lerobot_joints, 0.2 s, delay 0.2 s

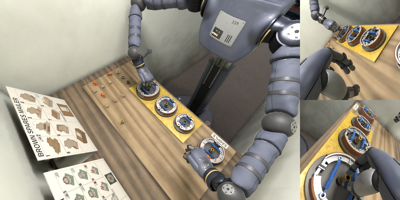R joints 62 62 -95 105 107 -40 -67, 404 -198 76, 1 4 -100, -1 100 4, 3, tips 15 34 125, 15 61 126, 7 44 65, -10 41 58, -21 40 53. L joints 55 33 -41 46 98 -103 -113, 565 272 145, 1 -24 -97, 44 87 -21, 31, tips 15 -24 124, 24 -70 125, 7 -70 126, -10 -40 66, -22 -39 60. Torso joints 786. Base. Camera 806 240 800, -39 -40 -83, -75 66 3
{"right_j1.pos": 62.0, "right_j2.pos": 62.0, "right_j3.pos": -95.5, "right_j4.pos": 105.3, "right_j5.pos": 107.4, "right_j6.pos": -40.5, "right_j7.pos": -66.8, "right_grip.pos": 3, "right_thumb_x.pos": 15.1, "right_thumb_y.pos": 34.4, "right_thumb_z.pos": 124.7, "right_index_x.pos": 15.4, "right_index_y.pos": 60.8, "right_index_z.pos": 125.9, "right_middle_x.pos": 6.7, "right_middle_y.pos": 43.8, "right_middle_z.pos": 65.2, "right_ring_x.pos": -10.2, "right_ring_y.pos": 41.2, "right_ring_z.pos": 57.9, "right_little_x.pos": -21.5, "right_little_y.pos": 40.5, "right_little_z.pos": 52.6, "left_j1.pos": 55.1, "left_j2.pos": 32.9, "left_j3.pos": -40.8, "left_j4.pos": 45.9, "left_j5.pos": 98.2, "left_j6.pos": -102.7, "left_j7.pos": -112.7, "left_grip.pos": 33, "left_thumb_x.pos": 15.4, "left_thumb_y.pos": -23.6, "left_thumb_z.pos": 124.3, "left_index_x.pos": 23.7, "left_index_y.pos": -69.7, "left_index_z.pos": 125.3, "left_middle_x.pos": 6.8, "left_middle_y.pos": -70.1, "left_middle_z.pos": 125.7, "left_ring_x.pos": -9.8, "left_ring_y.pos": -40.2, "left_ring_z.pos": 65.8, "left_little_x.pos": -21.6, "left_little_y.pos": -39.1, "left_little_z.pos": 59.7, "t1.pos": 786.4, "forward.pos": 0.0, "left.pos": 0.0, "turn_left.pos": 0.0}

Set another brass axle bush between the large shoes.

{"right_j1.pos": 62.3, "right_j2.pos": 61.6, "right_j3.pos": -96.4, "right_j4.pos": 104.5, "right_j5.pos": 108.1, "right_j6.pos": -40.0, "right_j7.pos": -67.6, "right_grip.pos": 0, "right_thumb_x.pos": 15.6, "right_thumb_y.pos": 43.0, "right_thumb_z.pos": 122.3, "right_index_x.pos": 17.4, "right_index_y.pos": 50.8, "right_index_z.pos": 122.9, "right_middle_x.pos": 6.7, "right_middle_y.pos": 44.8, "right_middle_z.pos": 64.2, "right_ring_x.pos": -10.5, "right_ring_y.pos": 41.5, "right_ring_z.pos": 57.7, "right_little_x.pos": -21.5, "right_little_y.pos": 41.5, "right_little_z.pos": 51.6, "left_j1.pos": 55.3, "left_j2.pos": 32.8, "left_j3.pos": -40.8, "left_j4.pos": 45.7, "left_j5.pos": 98.2, "left_j6.pos": -102.8, "left_j7.pos": -112.8, "left_grip.pos": 33, "left_thumb_x.pos": 15.5, "left_thumb_y.pos": -23.5, "left_thumb_z.pos": 124.3, "left_index_x.pos": 23.6, "left_index_y.pos": -69.1, "left_index_z.pos": 125.3, "left_middle_x.pos": 6.8, "left_middle_y.pos": -70.2, "left_middle_z.pos": 125.6, "left_ring_x.pos": -9.8, "left_ring_y.pos": -40.2, "left_ring_z.pos": 65.1, "left_little_x.pos": -21.4, "left_little_y.pos": -39.1, "left_little_z.pos": 59.7, "t1.pos": 785.8, "forward.pos": 0.0, "left.pos": 0.0, "turn_left.pos": 0.0}
